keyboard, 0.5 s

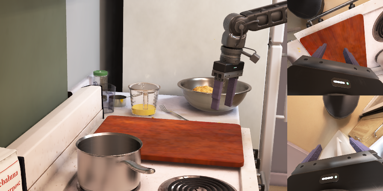R 736 414 2153, 0 100 0, -76 0 -65, 110. L 265 416 1506, -10 99 3, -68 -5 -73, 67. Camera 1481, 1 25 97, 100 -2 0

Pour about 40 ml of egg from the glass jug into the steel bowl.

L> a80 f1 w84 i4 q11 j10 x40
